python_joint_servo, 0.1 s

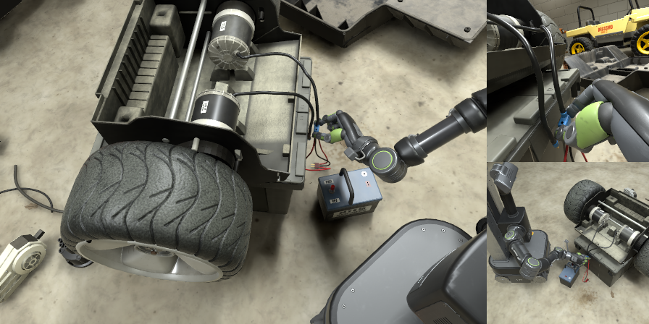R joints 103 61 42 128 -9 68 -2, 521 -131 277, 70 44 -56, 62 -76 18, 8, tips 16 33 113, 19 64 112, 7 51 61, -12 48 55, -26 45 51. Torso joints 137. Camera 172 295 1119, 42 -23 -88, -63 -77 -10
arm.servo_j([1.802, 1.061, 0.724, 2.233, -0.163, 1.195, -0.041])
arm.gripper.move(0.008)
arm.move_thumb(0.016, 0.033, 0.113)
arm.move_index(0.019, 0.064, 0.112)
arm.move_middle(0.007, 0.051, 0.061)
arm.move_ring(-0.012, 0.048, 0.055)
arm.move_little(-0.026, 0.045, 0.051)
torso.move(0.137)

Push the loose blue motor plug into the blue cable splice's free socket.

arm.servo_j([1.798, 1.050, 0.729, 2.225, -0.159, 1.197, -0.038])
arm.gripper.move(0.000)
arm.move_thumb(0.019, 0.056, 0.104)
arm.move_index(0.021, 0.049, 0.108)
arm.move_ring(-0.012, 0.047, 0.055)
